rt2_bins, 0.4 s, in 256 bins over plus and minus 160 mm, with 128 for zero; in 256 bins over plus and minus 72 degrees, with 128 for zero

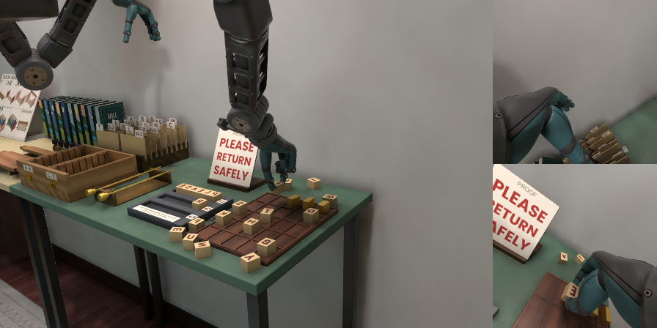R 390 -420 863, 0 -1 -100, 100 -6 0, 13, tips 15 27 124, 16 66 125, 7 44 69, -10 40 61. L 458 116 1211, 0 0 -100, -100 0 0, 96, tips 15 12 123, 21 -106 124, 4 -106 125, -13 -107 122. Camera -414 -1000 1235, 73 61 -31, 63 -78 -6

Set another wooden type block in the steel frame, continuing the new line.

0 99 159 134 128 128 130 255 128 128 128 128 128 128 128 128 125 128 128 126 128 128 128 128 128 128 0 128 128 128 128 128 128 128 128 128 128 128 128
